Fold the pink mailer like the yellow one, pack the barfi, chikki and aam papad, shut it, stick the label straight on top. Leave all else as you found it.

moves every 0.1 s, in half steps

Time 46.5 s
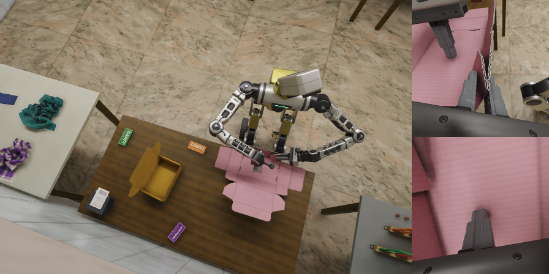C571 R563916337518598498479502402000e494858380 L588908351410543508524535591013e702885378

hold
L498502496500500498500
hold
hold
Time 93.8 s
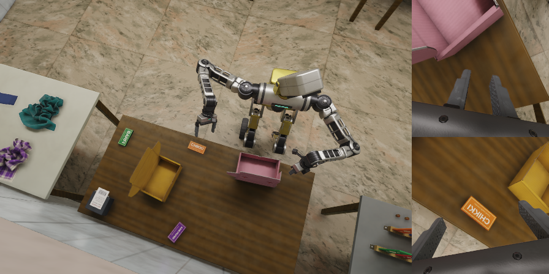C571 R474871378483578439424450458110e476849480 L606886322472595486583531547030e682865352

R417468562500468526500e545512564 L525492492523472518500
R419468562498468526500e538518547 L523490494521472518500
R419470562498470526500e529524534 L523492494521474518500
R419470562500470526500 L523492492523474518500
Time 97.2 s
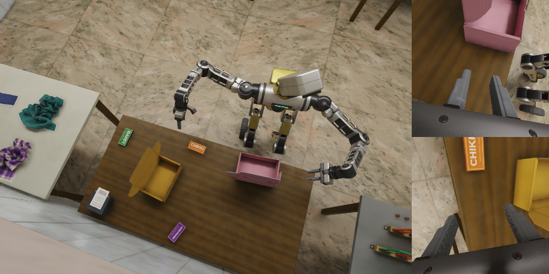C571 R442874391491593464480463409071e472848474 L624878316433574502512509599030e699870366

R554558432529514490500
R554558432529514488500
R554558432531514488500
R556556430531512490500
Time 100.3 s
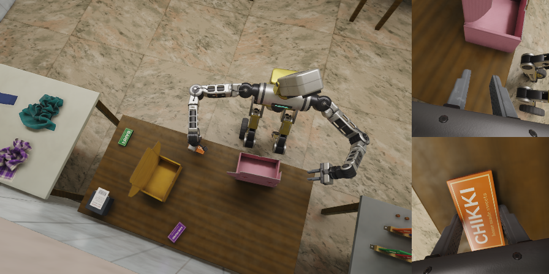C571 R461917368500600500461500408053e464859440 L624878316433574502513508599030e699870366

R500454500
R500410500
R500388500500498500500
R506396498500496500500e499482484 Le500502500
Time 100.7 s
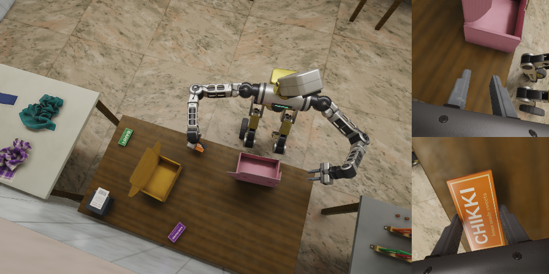C571 R461902368500600500462500408053e464857440 L624878316433574502512508599030e699870366

R533426485500494500500
R565460469500494500500
R588486459502494500500
R596496454502494500500
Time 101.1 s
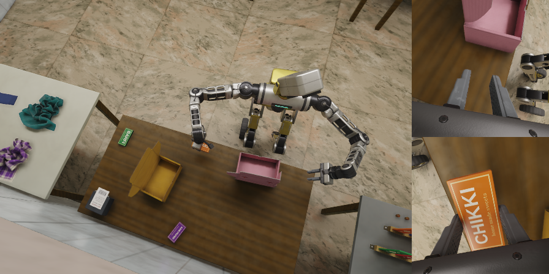C571 R473891363500600500466500406053e464856431 L624878316433574502512508599030e699870366

R600502452500494500500
R600502452500494500500
R600500454500494500500
R602500454500494500500e526494426
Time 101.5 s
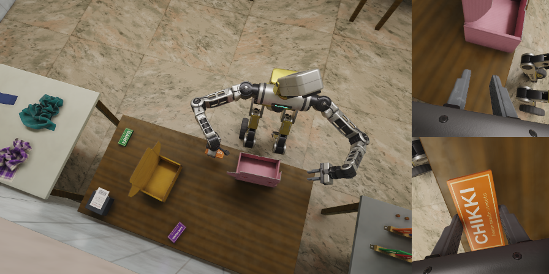C571 R494891352500600501470501405053e468859415 L624878316433574502512508599030e699870366

R602502456498494498500e528474430
R602502460498494498500e534476430
R605500466500494500500e538486431
R609500471500494500500e544478431 Le500500500
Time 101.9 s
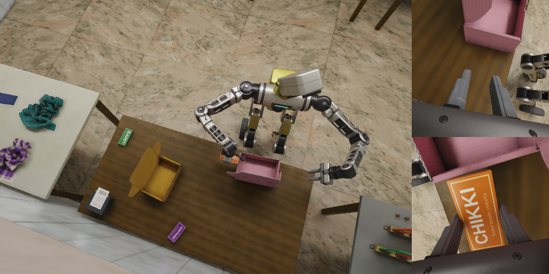C571 R516891344500600500475500403053e475855400 L624877316433574502513509599030e699870366

R608502475500494500500e547478436
R606502476500494498500
R606506474500494498500
R605510472500496500500
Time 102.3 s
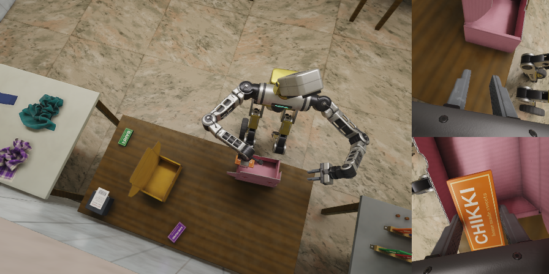C571 R539892338500600501479501402053e487852385 L624878316433574502512508599030e699870366

R601524470498496500500
R591540469
R554556480
R519566493
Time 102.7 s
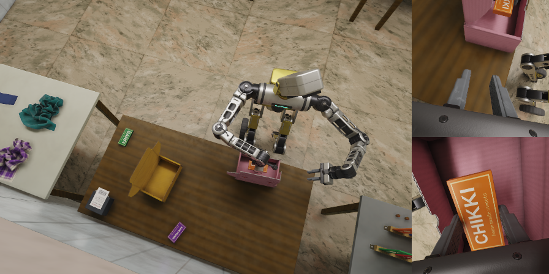C571 R557898333500600500481500402053e500855376 L624878316433574502512508599030e699870366

R500570500
R498568500
R498554500
R498534500
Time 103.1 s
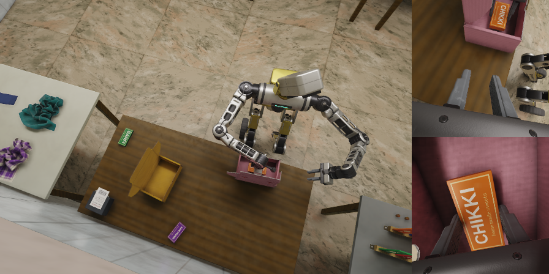C571 R557914332500600500481500402053e500862376 L624878316433574502513508599030e699870366

R500516500
R500506500500500500517
hold
hold
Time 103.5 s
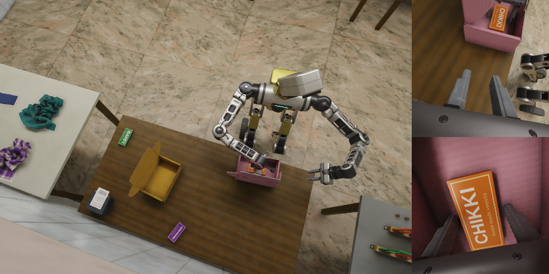C571 R557916332500600500481500402070e500863376 L624878316433574502512508599030e699870366

hold
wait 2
R500462502500504500500 L527496538502506498536
R500424502500508500500 L556492575502510496500
R502404502500510500500 L571488594502512494500
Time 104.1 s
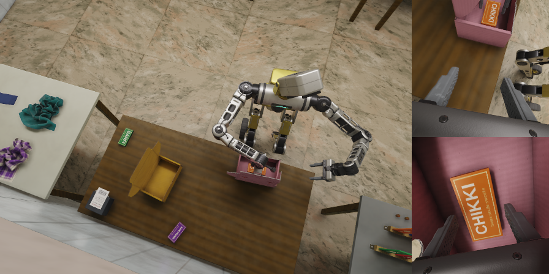C571 R557908333500600500478500403070e500859376 L630877323434575505516507598066e704869372

R502408506500510500504 L567488592505512492500
R500408526500510500500 L567488592505514492500
R498414544500508500500e487438511 L567488592505514492500
R497446532e489448511 L569488592505514492500
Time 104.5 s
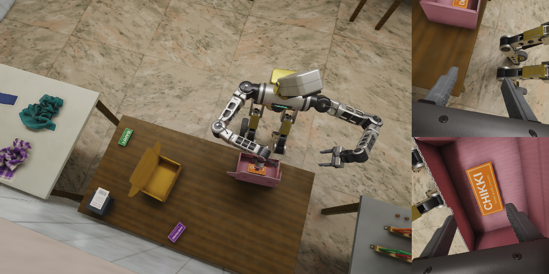C571 R557889338500600500471500404074e498848377 L644874343439578513525504597066e716858390

R497482512502502500500 L569490592505514492500
L567490592504512494500
L567488592504512494500e497418612
L569488592505514492500
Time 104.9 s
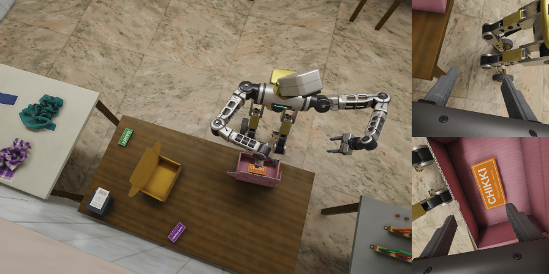C571 R557886339500600500470501405074e497846378 L659872362444580520534500594066e720838416

L569490590505514492500
L569490592507512493500
L563490585506512494500
L540492553
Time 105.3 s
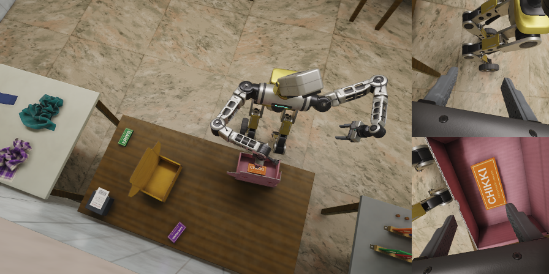C571 R557887339500600501470501405074e498846378 L671870379450582527541495591066e715830436

L517498519500504498500
L504500502500502498500
hold
hold
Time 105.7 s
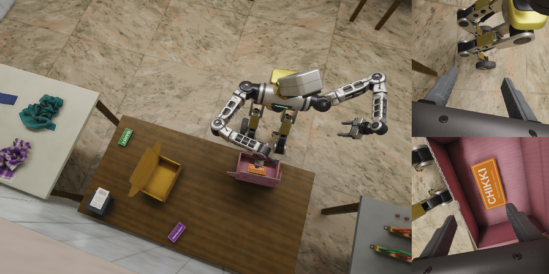C571 R557887339500600501470501405074e497846378 L675869383451583529543494590066e714830438

B500500496
B499500490
B498500482
B498500475
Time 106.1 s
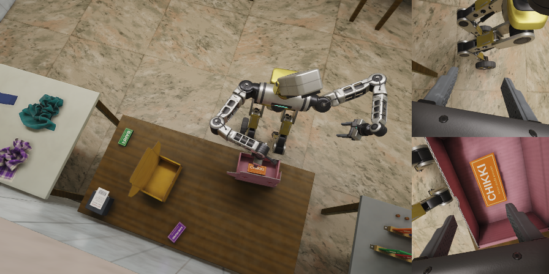C571 R554887341500600501468501405074e496846381 L673869382452583530546494589066e714830435

B497500468
L498500498 B497500462
B496500455
R498500500 B496500448
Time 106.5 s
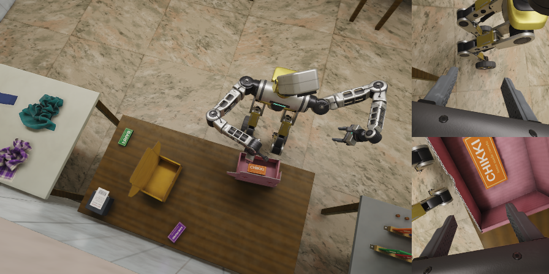C571 R544887347500600500457501410074e490846393 L666869374456583535555494583066e713830423

B495500443
B495501438
B494501433
B494500428
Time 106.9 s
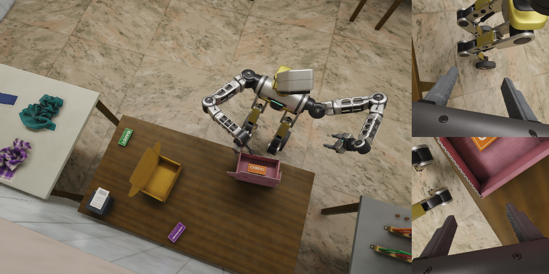C571 R528887360500600500441501419074e484846416 L654869364463582543570494572066e709830404

R500500502 B494500424
L498500500 B493500421
B493501419
B493501417
